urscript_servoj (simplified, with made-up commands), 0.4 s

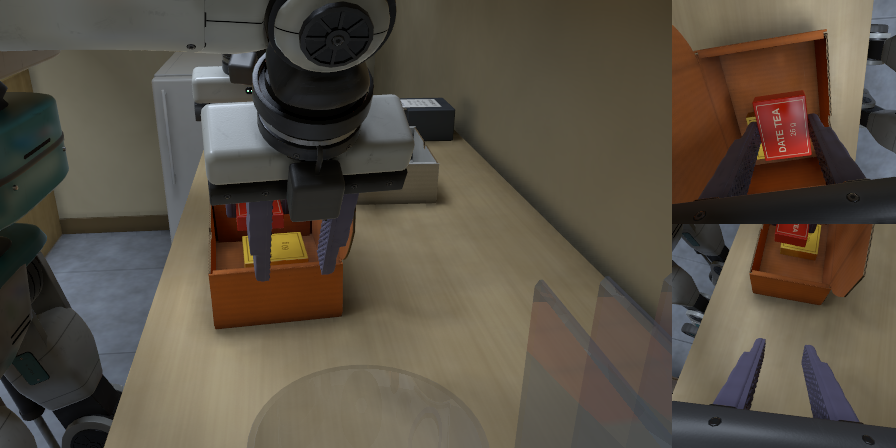R joints 110 61 -113 76 -47 86 -89, 482 -317 164, -9 52 -85, 98 18 0, 44. L joints 105 -8 -104 71 -71 87 -5, 429 -78 116, -2 11 -99, -99 -15 1, 55. Torso joints 367. Base. Camera 503 -768 401, 3 91 -41, 100 -3 0
right: servoj([1.9214, 1.0582, -1.9656, 1.3324, -0.8268, 1.5039, -1.5519])
right: rq_move(168)
left: servoj([1.8356, -0.1466, -1.8102, 1.2407, -1.2341, 1.5176, -0.0959])
left: rq_move(146)
set_torso([0.367])
set_base([0.000, 0.000, 0.0000])

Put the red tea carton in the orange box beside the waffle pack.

right: servoj([1.9198, 1.0584, -1.9653, 1.3302, -0.8250, 1.5045, -1.5545])
left: servoj([1.7973, -0.2474, -1.8183, 1.1027, -1.2493, 1.5125, -0.1260])
left: rq_move(149)
set_base([0.000, 0.000, -0.0003])
